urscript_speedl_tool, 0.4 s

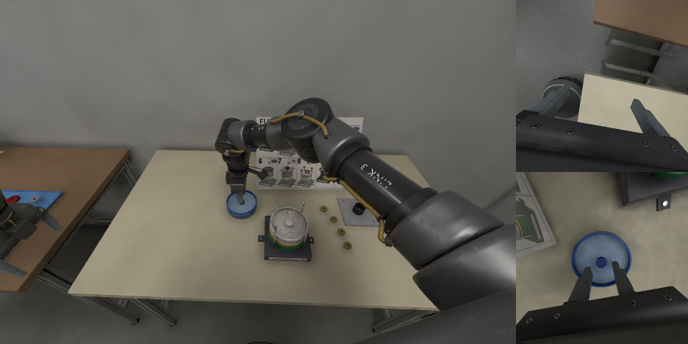R -64 603 495, 0 100 0, -3 0 -100, 36. L -563 508 244, 0 100 0, 5 0 100, 110. Base. Camera 1520, 0 69 72, 100 0 0

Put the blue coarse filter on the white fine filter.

speedl(in_tool([0.001, 0.000, 0.038, 0.00, 0.00, 0.00]), a=5) # right
rq_move(171) # right
speedl(in_tool([0.000, 0.000, 0.000, 0.00, 0.00, 0.00]), a=5) # left
rq_move(0) # left
set_base([0.000, 0.000, 0.000])
